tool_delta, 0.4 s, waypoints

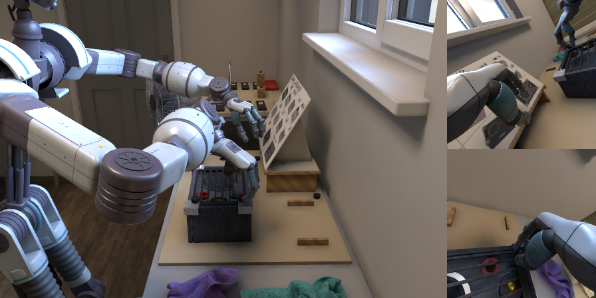R 40 575 1109, 4 100 -2, 82 -4 -56, 20, tips 20 35 153, 34 75 155, 9 76 155. L 93 555 1547, 31 88 -35, -57 47 67, 58, tips 22 -18 153, 34 -97 155, 9 -97 155. Base. Camera 1588, -1 37 93, 100 3 0

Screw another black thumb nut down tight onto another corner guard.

R499500491500502415509t501498500i500508500m500507499 L500500499500500500499t500500500i500500500 B500500500
